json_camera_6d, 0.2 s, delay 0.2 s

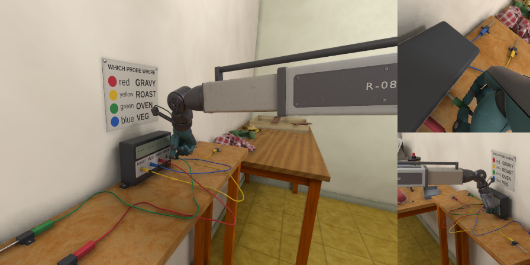R -86 100 712, -26 97 1, 28 7 96, 0, tips 18 37 104, 19 57 104, 7 32 70, -8 28 64, -17 31 57. Base. Camera 293, 3 -98 -22
{"arm": {"position": [-0.086, 0.100, 0.712], "rotation": [-0.924, -0.253, 0.287, 0.279, 0.070, 0.958], "gripper": 0.000, "thumb": [0.018, 0.037, 0.104], "index": [0.019, 0.057, 0.104], "middle": [0.007, 0.032, 0.070], "ring": [-0.008, 0.028, 0.064], "little": [-0.017, 0.031, 0.057]}, "base": [0.000, 0.000, 0.000]}

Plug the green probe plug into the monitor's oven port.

{"arm": {"position": [-0.089, 0.099, 0.715], "rotation": [-0.925, -0.190, 0.329, 0.320, 0.075, 0.944], "gripper": 0.000, "thumb": [0.019, 0.043, 0.100], "index": [0.020, 0.051, 0.100], "middle": [0.007, 0.033, 0.070], "ring": [-0.008, 0.029, 0.063], "little": [-0.017, 0.031, 0.057]}, "base": [0.000, 0.000, 0.000]}
